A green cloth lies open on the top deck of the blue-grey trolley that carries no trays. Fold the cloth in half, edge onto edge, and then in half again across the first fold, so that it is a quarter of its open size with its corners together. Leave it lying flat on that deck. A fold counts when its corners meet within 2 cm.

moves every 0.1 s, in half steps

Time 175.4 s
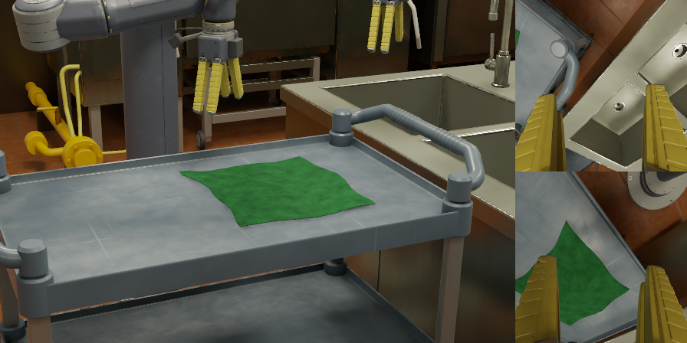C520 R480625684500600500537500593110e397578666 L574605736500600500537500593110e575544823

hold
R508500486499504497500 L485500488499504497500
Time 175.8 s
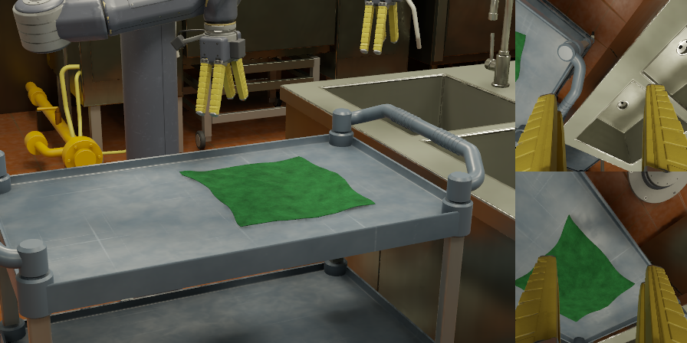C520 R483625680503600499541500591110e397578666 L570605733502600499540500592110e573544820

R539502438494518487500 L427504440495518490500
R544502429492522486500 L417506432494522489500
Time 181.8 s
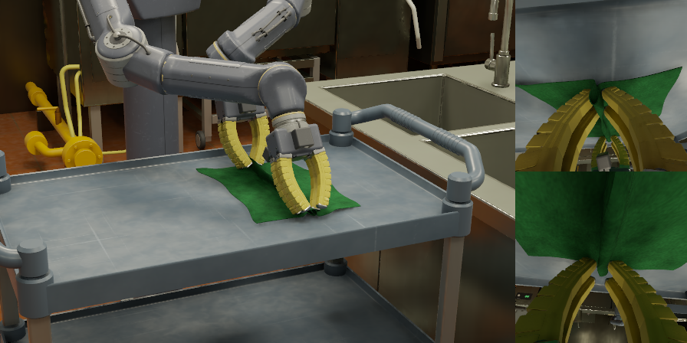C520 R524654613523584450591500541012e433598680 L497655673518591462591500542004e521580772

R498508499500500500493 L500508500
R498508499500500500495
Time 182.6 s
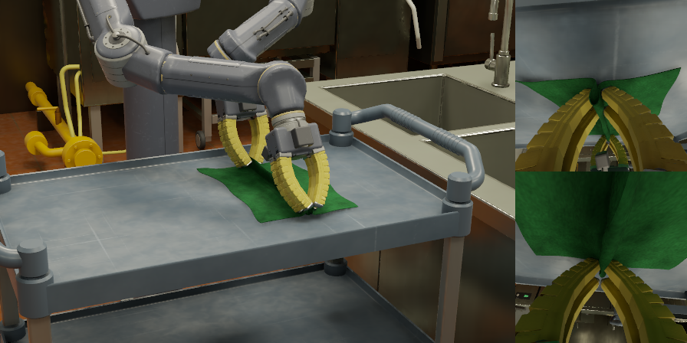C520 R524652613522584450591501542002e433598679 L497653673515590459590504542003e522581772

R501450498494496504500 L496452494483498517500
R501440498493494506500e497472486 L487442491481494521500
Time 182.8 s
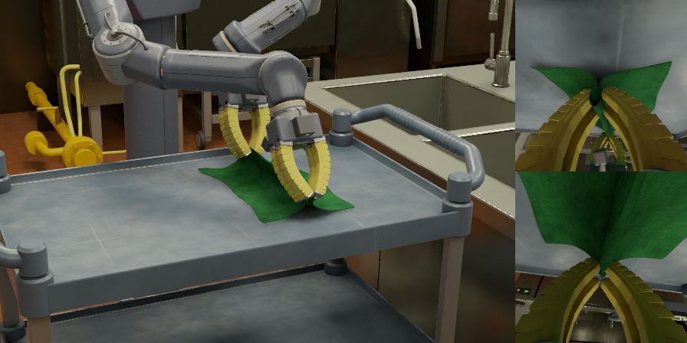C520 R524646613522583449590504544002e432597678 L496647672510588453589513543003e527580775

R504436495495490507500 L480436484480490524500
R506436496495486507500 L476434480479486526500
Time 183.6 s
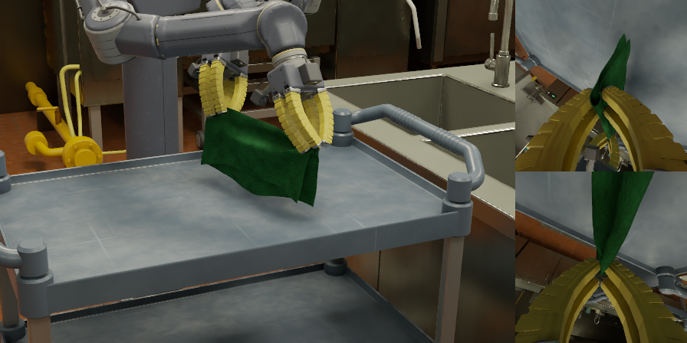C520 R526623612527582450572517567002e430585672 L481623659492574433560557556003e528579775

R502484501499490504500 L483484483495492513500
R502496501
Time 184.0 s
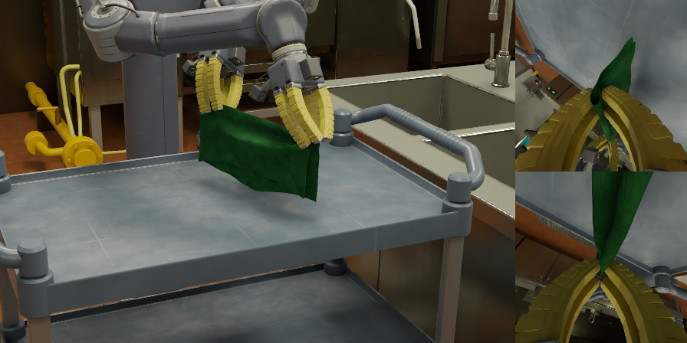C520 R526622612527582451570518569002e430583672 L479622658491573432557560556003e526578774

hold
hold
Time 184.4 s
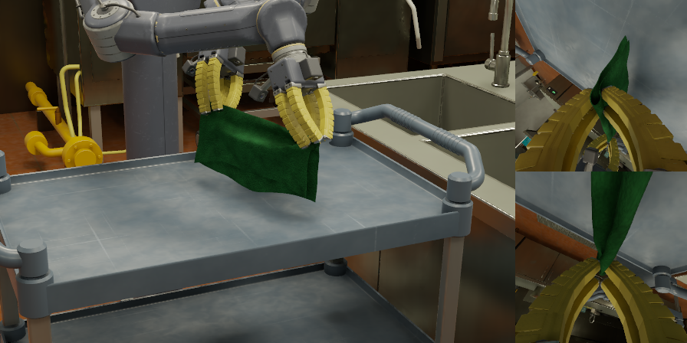C520 R526621612527582450570518569002e430583672 L479622658491573432557560556003e526578774

L498498499
hold
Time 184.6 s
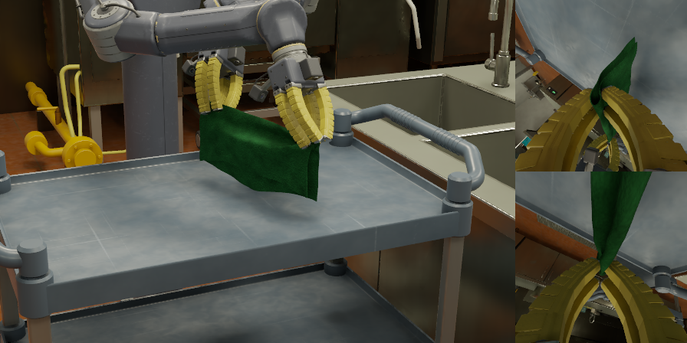C520 R526621612527582450570518569002e430583672 L479622658491573432557560556003e526578774

L500500500
hold
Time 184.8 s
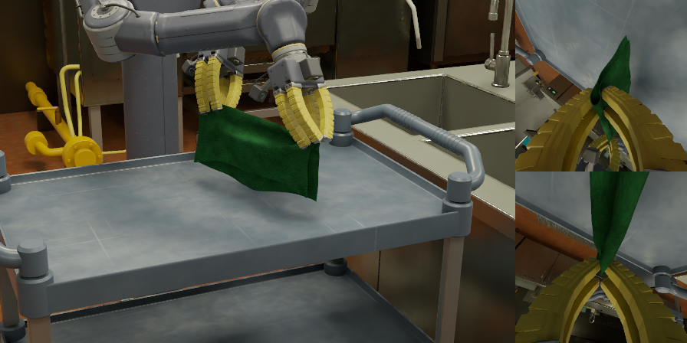C520 R526622612527582450570518569002e430583672 L479622658491573432557560556003e526578774

hold
hold
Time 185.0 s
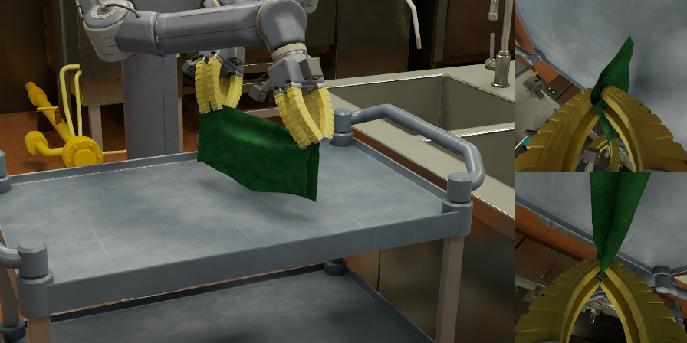C520 R526622612527582450570518569002e430584672 L479622658491573432557560556003e526578774

hold
hold
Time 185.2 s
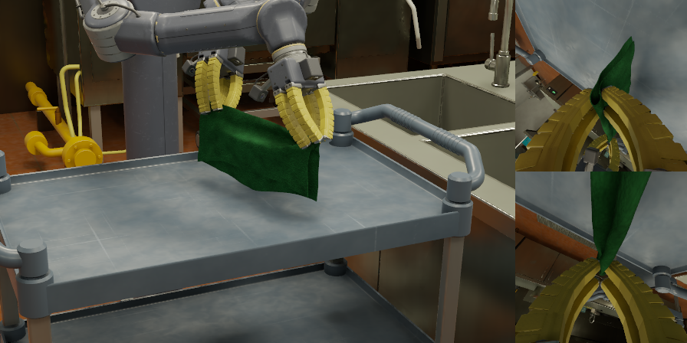C520 R526622612527582450570518569002e430584672 L479622658491573432557560556003e526578774

hold
hold
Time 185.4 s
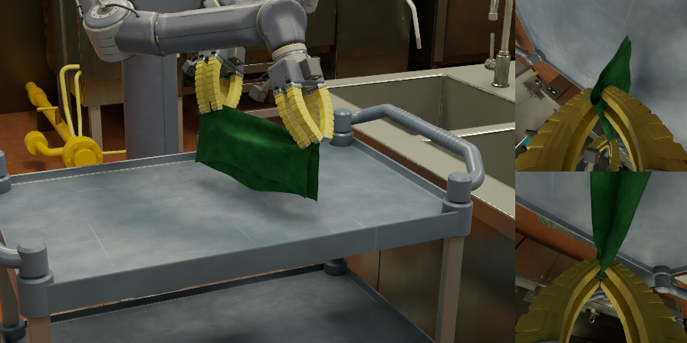C520 R526622612527582450570518569002e430584672 L479622658491573432557560556003e526578774

hold
hold
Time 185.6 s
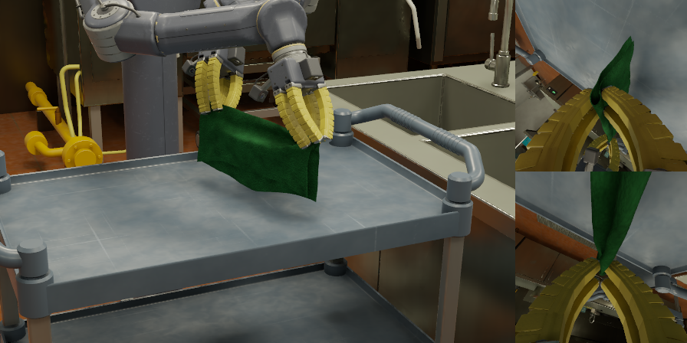C520 R526622612527582450570518569002e430584672 L479622658491573432557560556003e526578774

hold
hold
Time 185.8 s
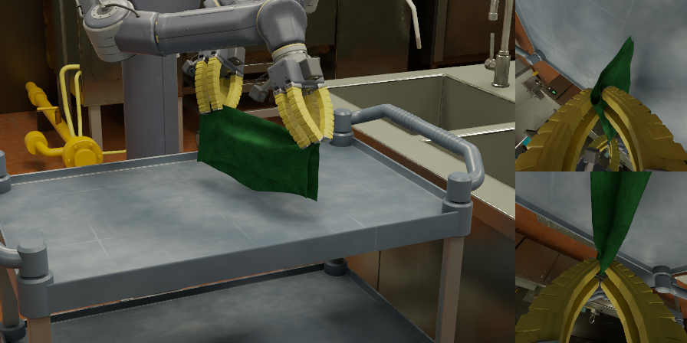C520 R526622612527582450570518569002e430584672 L479622658491573432557560556003e526578774

hold
hold
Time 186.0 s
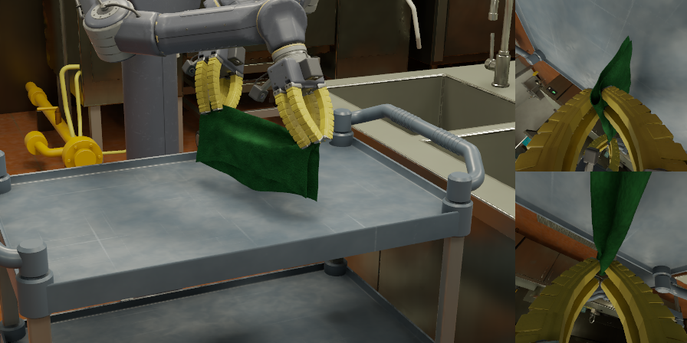C520 R526622612527582450570518569002e430584672 L479622658491573432557560556003e526578774

hold
hold
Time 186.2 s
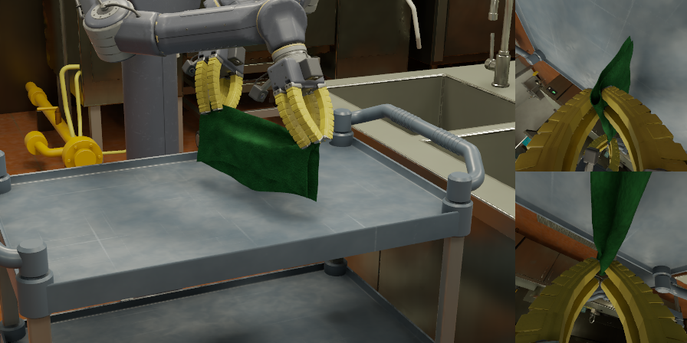C520 R526622612527582450570518569002e430584672 L479622658491573432557560556003e526578774

hold
hold
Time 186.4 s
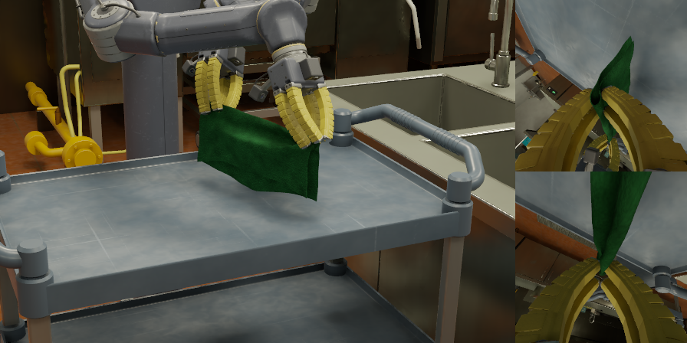C520 R526622612527582450570518569002e430584672 L479622658491573432557560556003e526578774

R508514507496498505500 L509514510
R517530517490498509500 L519530518499500502500
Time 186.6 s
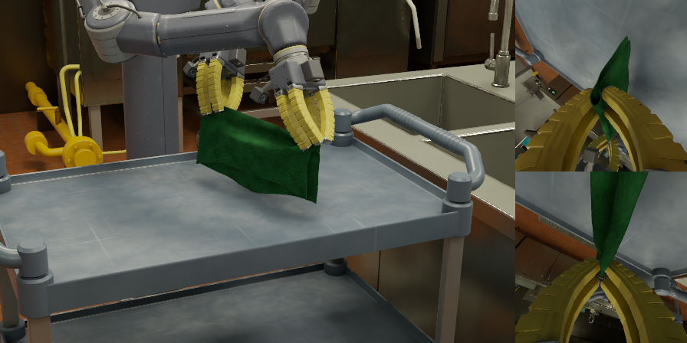C520 R527624613526582449569521569002e431584672 L481624659491573432557560556003e527579774

R529540526487500512500 L527540525497500503500
R532542529486502514500 L529544530497500503500
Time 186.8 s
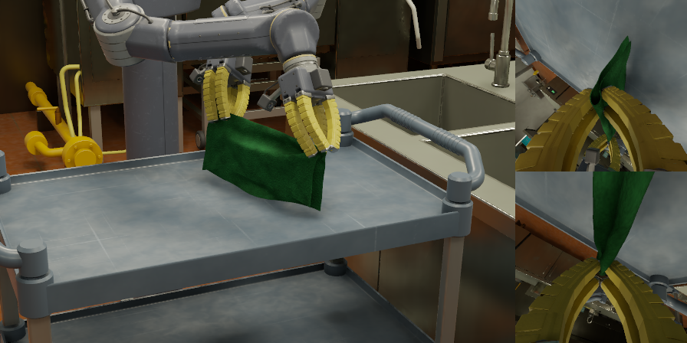C520 R530628616522580445568528568002e434586674 L484629662490572431556561555003e530582778

R536544535485500516500 L535546537497500503500
R539546539483500517500 L540548541
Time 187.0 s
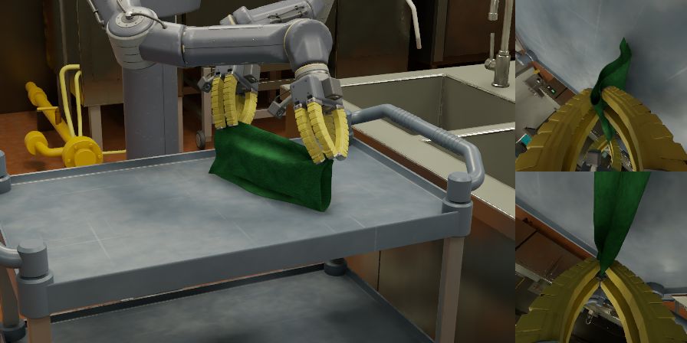C520 R534633620517578440566536566002e440588677 L488634666490571430556562555003e534587782

R542546542483500517500 L544546543497500503500
R545546545483500517500 L545546543
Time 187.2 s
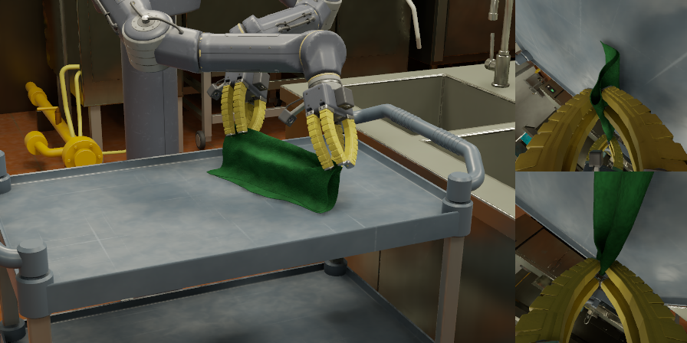C520 R539638624512575435563544563002e446591682 L493639671489570429555564554003e538591787

R545544545482500519500 L547544546499500504500
R545540545482500519500e572510551 L545538545499500504500e533538558
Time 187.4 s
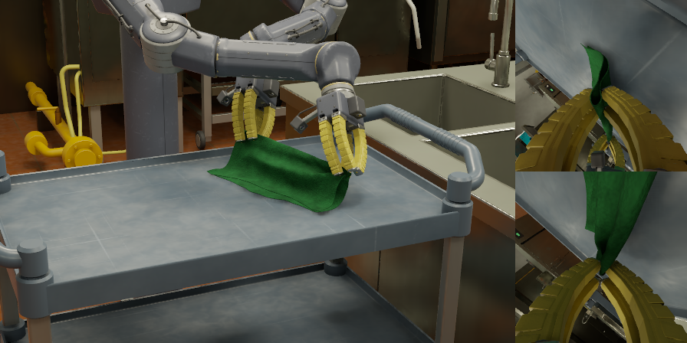C520 R543642628508572432561551561002e454593687 L496642675489569429554564554003e542594793

R542534542483500517500e570506553 L544534543497500503500e530536556
R539528539484500513500e565506555 L541530539497500503500
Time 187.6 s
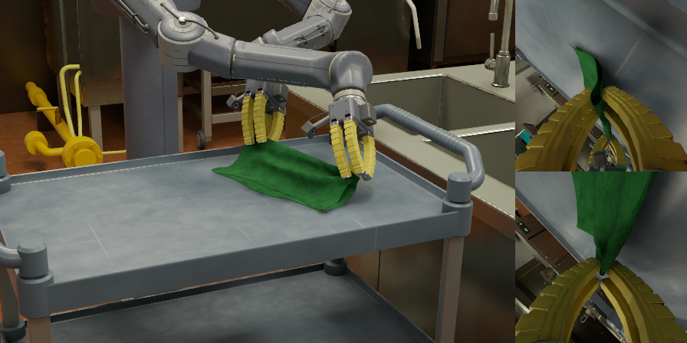C520 R549647634502567426557560556002e462594693 L502647681488568428554566553003e546599800

R536524535487500512500 L536526535
R530518529490500509528 L528518528499500502527
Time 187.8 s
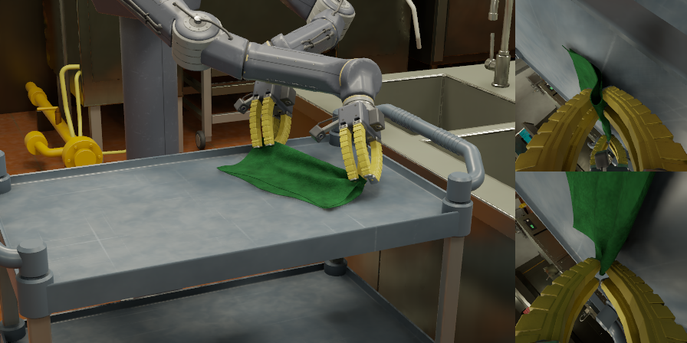C520 R553649638500564423554565553002e468594699 L506649684487568428553566553003e549601804

R513506516493500506500 L514510514
R501498503 L501500503
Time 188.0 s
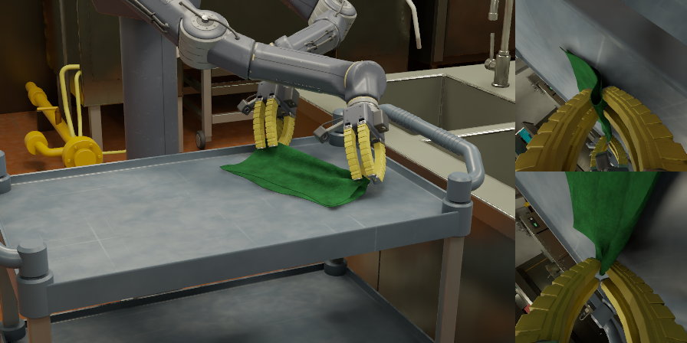C520 R553650639498562421553567552006e472594703 L507650685487568427553567553003e550602807

R494492493 L494492493
R493490491 L493490491
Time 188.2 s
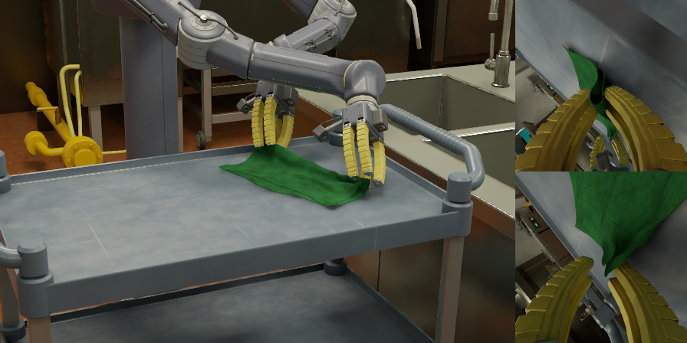C520 R553649638498562421553567552030e471594702 L507649685487568427553567553017e550601806

R494494493 L494494493
hold
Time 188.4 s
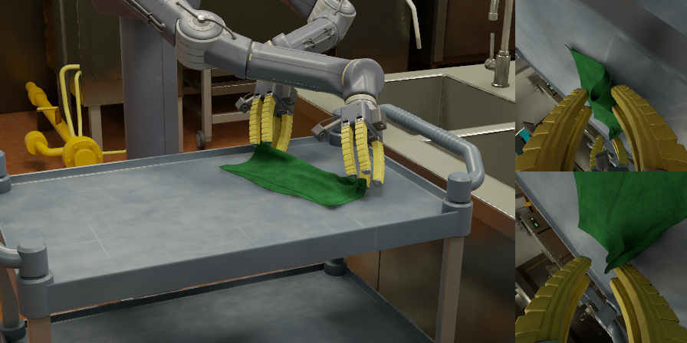C520 R552648638499562422553567552031e470594701 L506649684487568428553567553031e549601805

hold
hold
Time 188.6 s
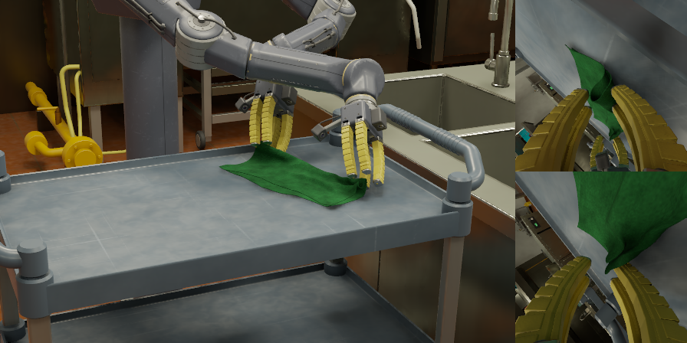C520 R552648638499562422553567552031e470594701 L506649684487568428553567553031e549601805

hold
hold
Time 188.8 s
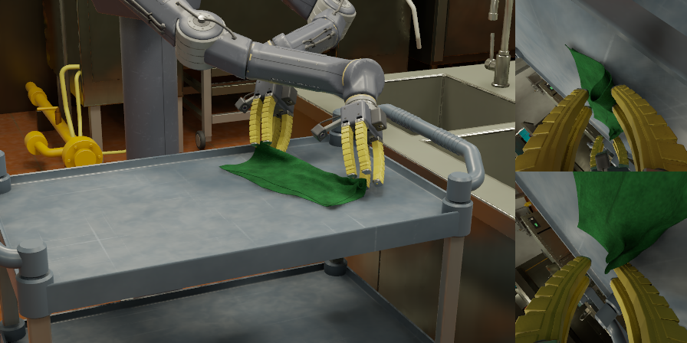C520 R552648638499562422553567552031e470594701 L506649684487568428553567553031e549601805

R511490515507500492500 L506498507505500493500
R522480528516498487500 L514496514512502485500
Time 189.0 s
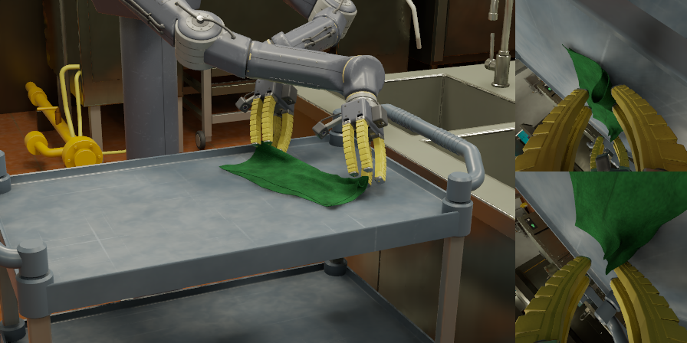C520 R554647640501565424555563555031e470594700 L507649685489570429555563554031e550599805

R508470529522486487500 L517492517516508480500
R488464525527472491500 L517490517517516479500
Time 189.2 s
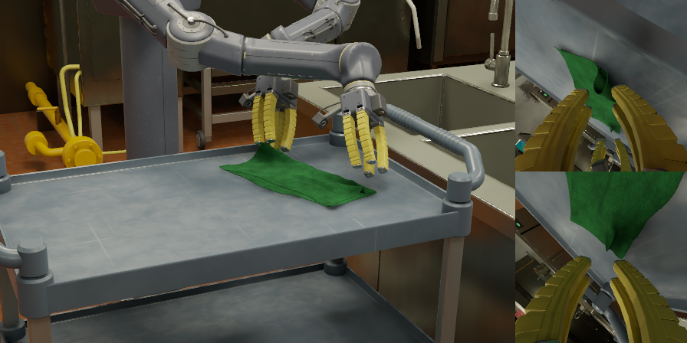C520 R555644643507569428555557561031e466594697 L509648687492574433560558556031e552594803

R460464519535456498500e391492415 L517484517516526474500
R440470517544438504540e372480410 L521480519519536469540
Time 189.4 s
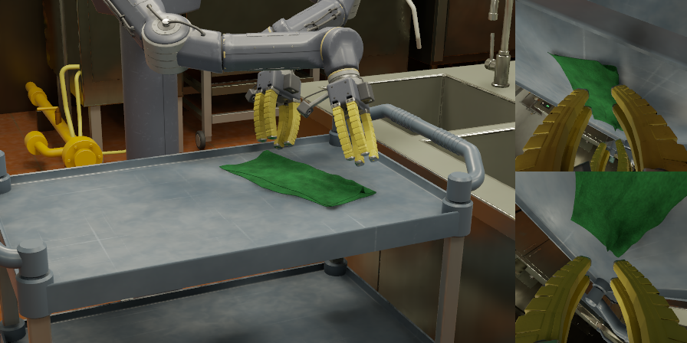C520 R550639646521580444540546580031e455594688 L511646689493579439573545551031e554586801

R423478511548424514540 L524476516516544463540
R417486509547418522540 L521472512513548462540
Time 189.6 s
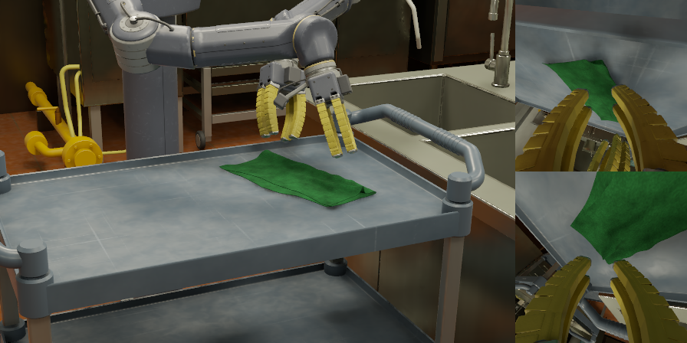C520 R541637646529590466511532594031e441591679 L513643691495583445587531539037e556577798

R417492509543418532540 L524472511509548461540
R414500507537420538540 L523472507504546461540
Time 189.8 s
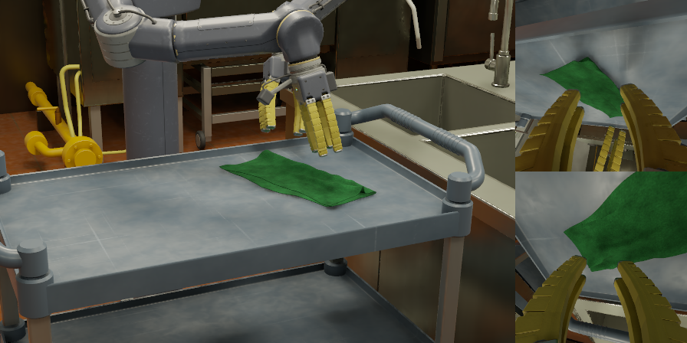C520 R532637648524596488479518596050e434587675 L516640692498585447596516522062e556568796

R417506504526426538540 L525474501500542466528e504450495
R421512504514434535500 L526480495499538476500
